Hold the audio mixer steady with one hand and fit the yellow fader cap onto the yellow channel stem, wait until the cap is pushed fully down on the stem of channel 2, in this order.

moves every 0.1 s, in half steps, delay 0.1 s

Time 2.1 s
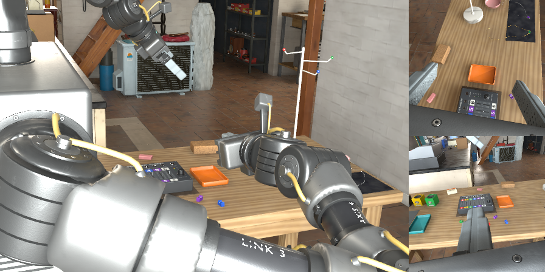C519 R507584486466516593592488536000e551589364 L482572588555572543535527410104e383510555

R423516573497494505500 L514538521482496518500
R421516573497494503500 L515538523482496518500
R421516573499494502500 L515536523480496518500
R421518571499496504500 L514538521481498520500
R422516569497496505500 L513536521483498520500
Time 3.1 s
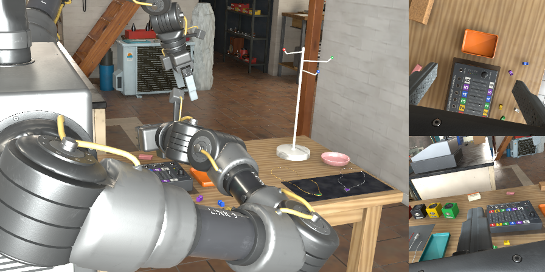C519 R464593524455518588589497546000e530597412 L489592600523596515535506407104e420507559

R424518562499494504500 L513528515486496515500
R433516555499496502500 L508522512489496512500
R449510538499498502500e464488542 L505516509492498509500
R469506522499498502500e481486527 L504510505493500506500
R488502510
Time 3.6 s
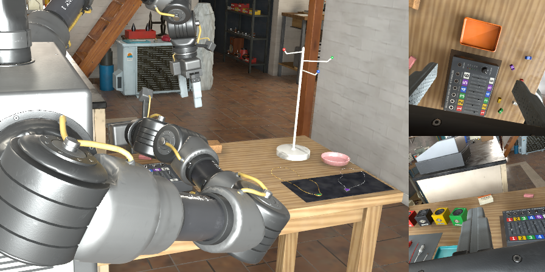C519 R448597536452518586587500549000e517597425 L492598603513599505537500407104e434510559

hold
hold
R499500498
hold
hold
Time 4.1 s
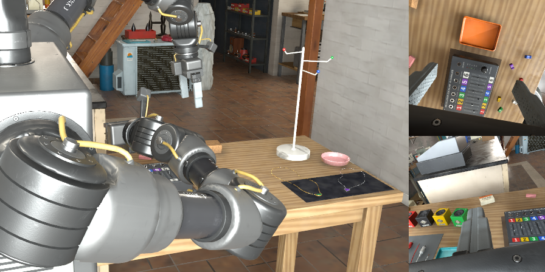C519 R448597537452518586587500549000e517596426 L492598603513599505537500407104e434510559

R499504498 L500504500
R499512498e500512500 L500512500e500512500
R500524500e500526500 L500524500e500526500
R500538500e500538500 L500538500e500538500
R500548500e499544498 L500548500e501544502
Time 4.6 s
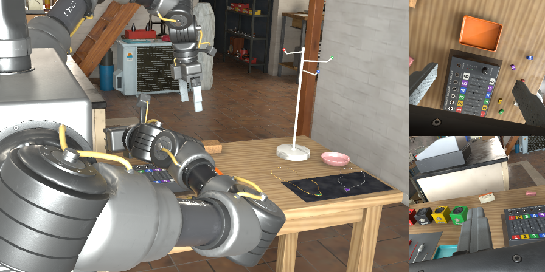C519 R448602536452518586587500549000e517602425 L492603603513599505537500407104e434515559

R502550499e499546498 L500550500e501546502
R502546499e499546498 L501548498e501544502
R499540498e500542500 L499540498e500542500
R499540498e500540500 L499538498e500542500
R500540500e500540500 L500540500e500540500
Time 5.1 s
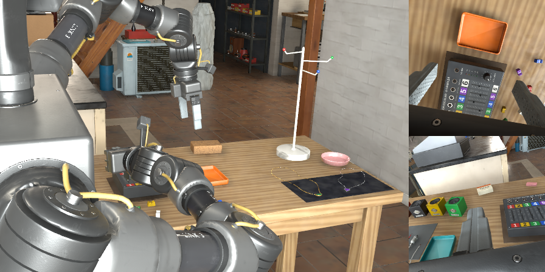C519 R448615536452517586587500549000e517613425 L492615603513599505537500407104e434527559

R500538500e500540500 L500540500e500540500
R500538500e500540500 L500538500e500540500
R500540500e500540500 L499538498e500540500
R499540498e500540500 L499540498e500540500
R499538498e500538500 L499538498e500540500
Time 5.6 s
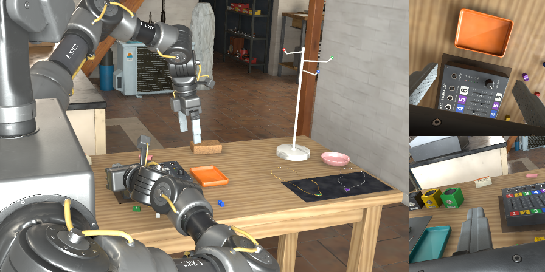C519 R448626536451517586587500549000e517624425 L492627603513599505537500407104e434538560

R500538500e500538500 L500538500e502538499
R500540500e500540500 L500538500e502540499
R500538500e500540500 L502538499e500540500
R500534500e502538501 L499534498e499538498
R499524498e503530503 L499524498e499532496
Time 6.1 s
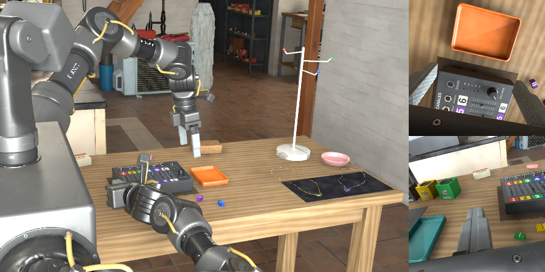C519 R448636537452518586587500549000e517635425 L492637603513599505537500407104e434548559

L500510500
hold
hold
hold
hold
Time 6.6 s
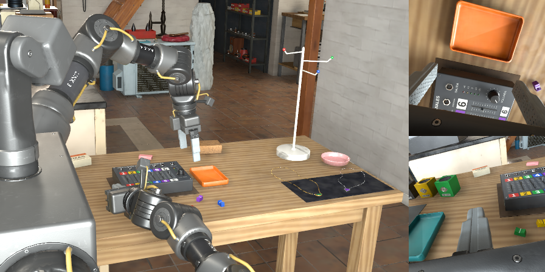C519 R448637536452517586587500549000e517636426 L492638603513599505537500407104e434550559

L502524499
L502548499
L504564499
R501502502 L504566501
L497554497
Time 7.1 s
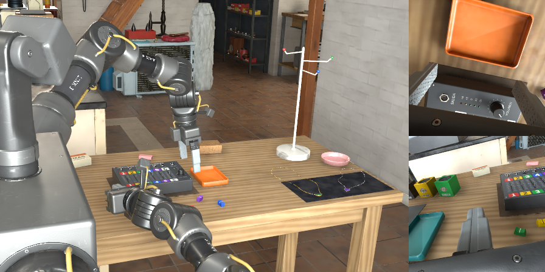C519 R448637537452518586587500549000e517636426 L493650603513599505537500407104e436557562

L488536495
L484518494502498499500
L478506496500494500500
L473500500500488500500
L463500502500484500500
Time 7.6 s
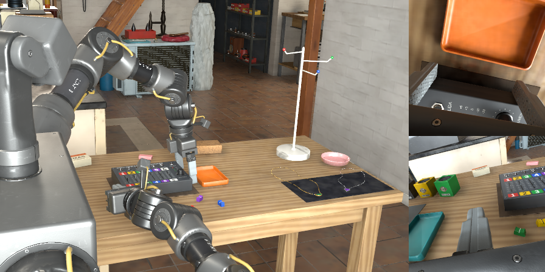C519 R448637537452517586587500549000e517636426 L489655603513599506540500408104e432558564

L455500503500478500500
R498498499 L448500501498474501500
L444500500499472502500
L439502497499470502500
L438502493500468500500
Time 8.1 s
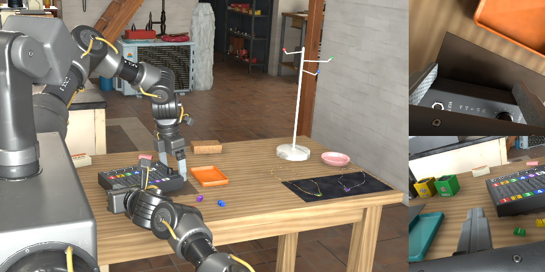C519 R449637537451517586587500549000e517636426 L476655603512599508559500419104e420558566

R498500499 L439502491500468500500
L440500488498468501500
L444500485499470502500
L449500484501472502500
L458500483500476500500
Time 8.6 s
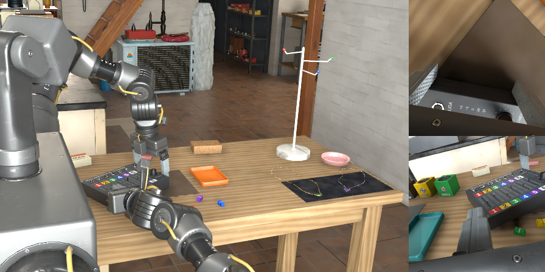C519 R448637537451518586587500549000e517636426 L462655600509599511579500438104e405560566

L467500487498480501500e463514502
L472500489498484501500
L478500490500488500500
L485500492500492500500
L492500494
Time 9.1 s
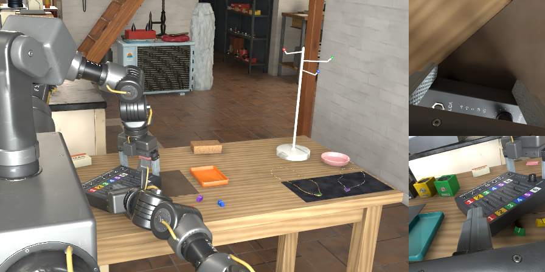C519 R448637537452518586587500549000e517636426 L455655598508599512586500449104e398562566

hold
hold
hold
L490500493500494500500
L480502489500488500500
L475500485500484500500
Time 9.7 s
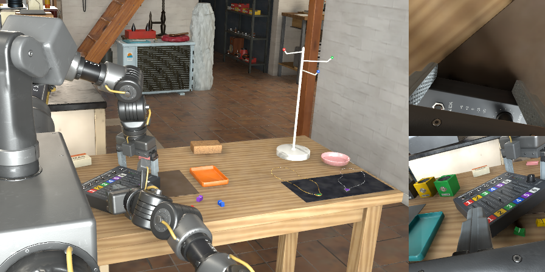C519 R448637537451517586587500549000e517636426 L454655597507599512588500452104e396563566

L474500483500484500500
L477500484500486500500
L481500487500488500500
L487500491500492500500
L490500493500494500500
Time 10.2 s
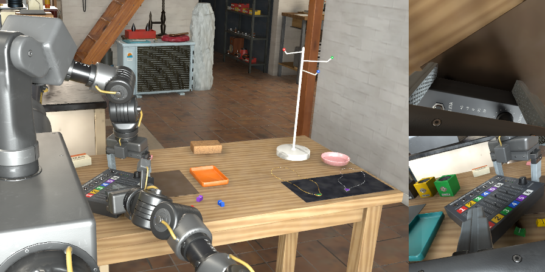C519 R448637537451518586587500549000e517636426 L448655593506599513593500463104e390564565

Re507486502
Re514472504
Re514468504 L499498498
R497514503 L503482503
R493532506501502498500 L505462509500500500460
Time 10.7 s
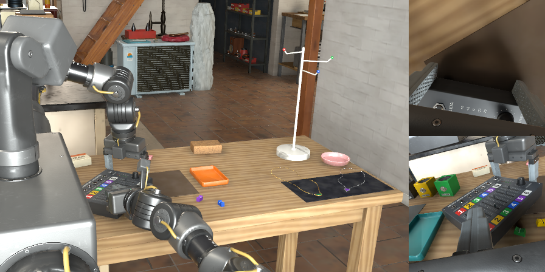C519 R448637537452517586587500549000e519632426 L447655593505599513594500465104e390563565

R493536506 L508438506500504500460
R497530503502502499500 L512424497502510499460
R499524502 L515424481503520497500
R500522500 L519436465505530494460
R500516500 L521454452505534494460
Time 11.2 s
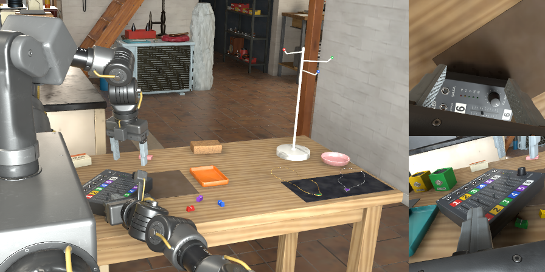C519 R447646538453517587588499548000e516637426 L450638591508599514589499455067e388553559

R500514500 L523470443505534494468
R502510499 L525484436507536494500
R501510498499500498500 L525496436507534494500
L525508434505534494500
L523516435505534494500
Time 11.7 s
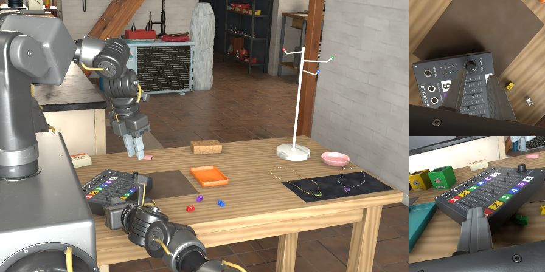C519 R447647538453515587588498548000e516638426 L457633576518597516571499429028e385551557

L519524436505534494500
L515528439505534494500
L510532443503534495500
L507532452503530495500
L504528465503522495500
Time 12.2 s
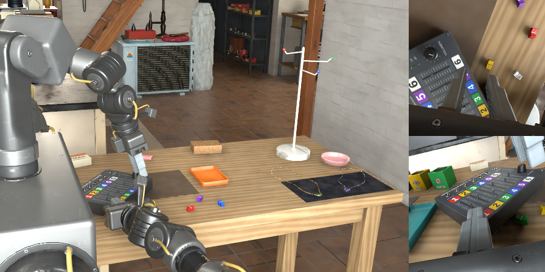C519 R447647538453515587588498548000e516638426 L461639559527595513545500411028e384557560

L501522477501516498500
L500512487499508498500
hold
hold
L517516508
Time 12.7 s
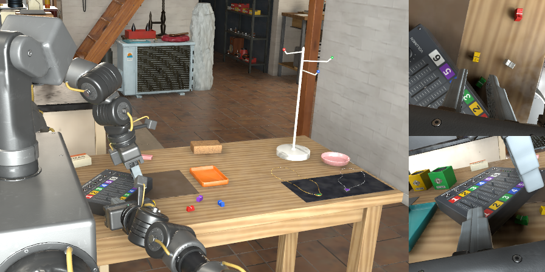C519 R447647538453515587588498548000e516638426 L461643555530595512537500407028e383560561

L532532516
L537544518
L530544516
L519538509
L509528504
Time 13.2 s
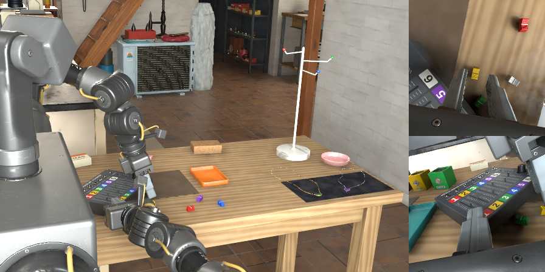C519 R447647538453515587588499548000e516638426 L468652558530595512537500407028e393564566

L504522501
L502518501
L501510502
hold
hold
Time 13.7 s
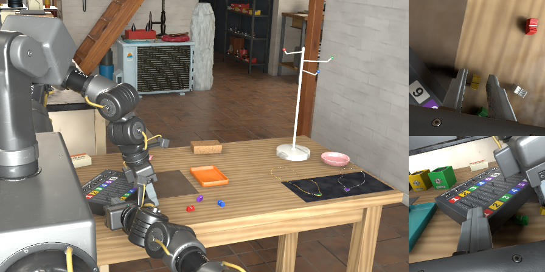C519 R447647538453515587588498548000e516638426 L469657559530595512537500407028e395567567

L498502501
L498504501500500500472
hold
hold
L500502500
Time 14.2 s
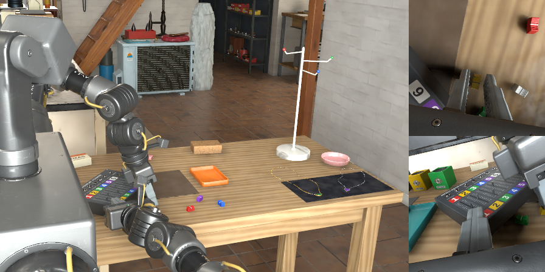C519 R447647538453515587588498548000e516638426 L469657559530595512537500407010e394567567

hold
hold
L501498502500502500500
L498482501500506500500
L496464499500512500500
L488450495500522500500
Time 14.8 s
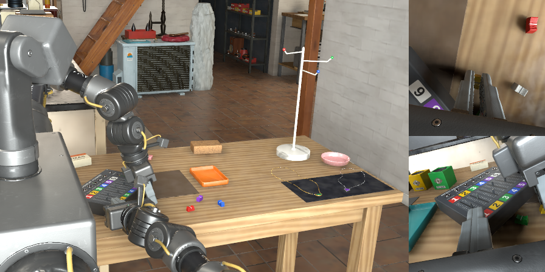C519 R447647538453515587588499548000e516638426 L469655559531595511534500406010e392566566

L481444493500532500500
L470446490500536500500
L459452489501538502500
L450460486501538502500
L444470485500538500500e434484461
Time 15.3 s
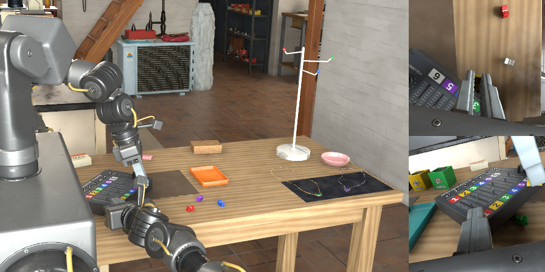C519 R447647538453515587588498548000e516638426 L461641556533594502504501400010e376565560

L439482485498540501500
L437492483499538502500
L444502485498534501500
L452512487500528500500
L466520491500518500500
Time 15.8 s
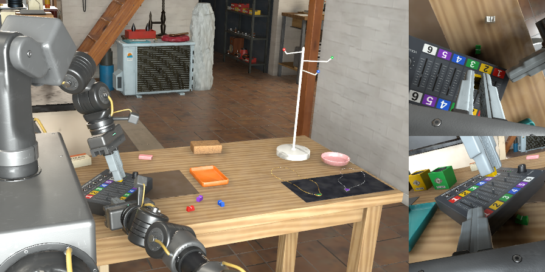C519 R447647538453515587588498548000e516638426 L446638551532594490471500404010e362562550

L480524495501510502500
L492522500
L496518501
L501510502
L501504502
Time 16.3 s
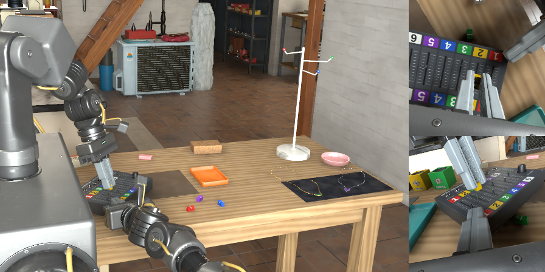C519 R447647538453515587588499548000e516638426 L442643550530595489465500407010e360564550

hold
hold
L500504500
L498506501502498499500
L499506502
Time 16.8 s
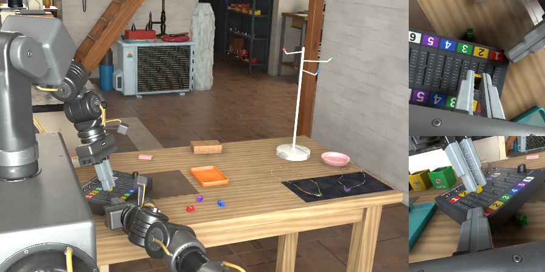C519 R447647538453515587588498548000e516638426 L442644550531595489465501406010e360564550

L501504502
hold
L500502500
L500504500
L500506500
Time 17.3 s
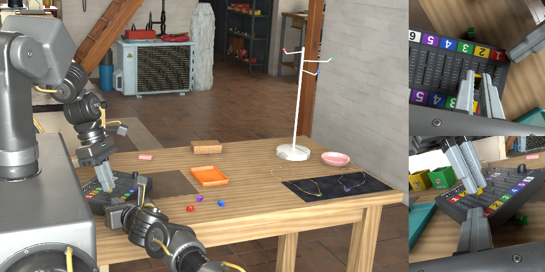C519 R447647538453515587588498548000e516638426 L442645551531595490465501406010e360564550

L500508500
L501508502
L501512502
L501514502
L501518502
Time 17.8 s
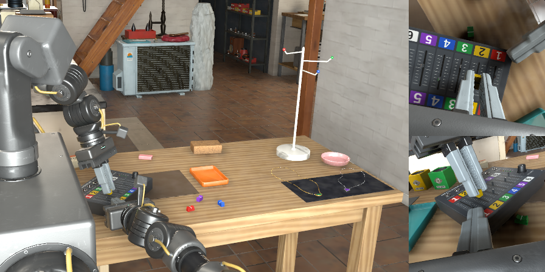C519 R447647538453515587588498548000e516638426 L442646550531595490465501406010e360565551

L501522502
L501520502
L499520502
hold
hold
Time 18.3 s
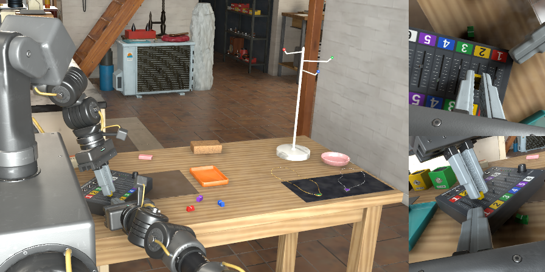C519 R447647537453515587588498548000e516638426 L442647550532594490465502406010e360565551

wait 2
L501516502
L501510502
L501504502
L501500502
L501498502
hold
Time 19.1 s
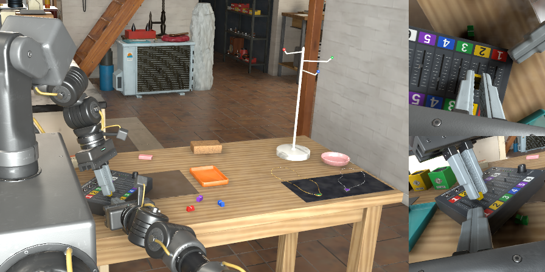C519 R447647538453515587588499548000e516638426 L441647550531595490465501406010e360565551

hold
L501498502500500500514
L501498502500500500511
hold
hold
L500492500
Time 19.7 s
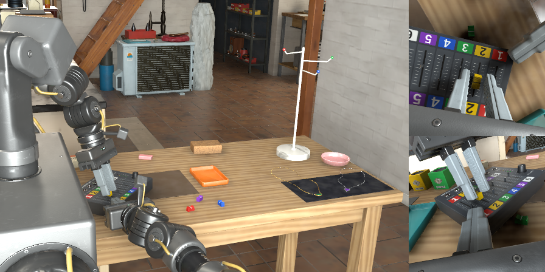C519 R447647538453515587588498548000e516638426 L442647551531595490465501406021e360565551

L496474501
R502502499 L488452503
R503484495 L478434509
R508462485 L468430512
R514442471e536460489 L460436514
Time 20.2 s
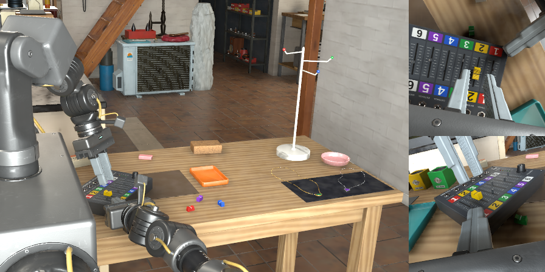C519 R447645537453517587588498548000e518636425 L438636552531595490466501406021e356558543

R521440458 L464450511
R524448453 L473466508
R522462460 L485482506
R517476472
R508488485
